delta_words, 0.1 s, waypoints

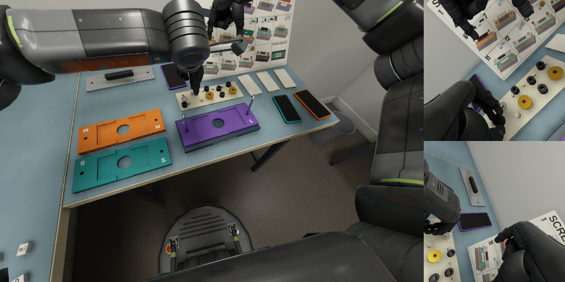R 46 220 470, 0 100 7, -89 -3 45, 58, tips 15 -4 125, 16 95 126, 6 43 74, -10 40 66, -21 39 59. L -38 318 369, -1 100 0, 16 0 -99, 13, tips 15 -31 124, 24 -60 125, 6 -59 125, -10 -42 58, -22 -40 53. Base. Camera 399, 4 88 48, 100 -4 0

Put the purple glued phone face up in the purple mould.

R left 57 down 37 away 13 tipaway 7 ccw 13 close 14t500512501i500490501m500500497r500500497l500500497 L left 12 up 39 near 65 cw 12 close 13t500493499i499503500m500504498r501501501l501499500 B500500500
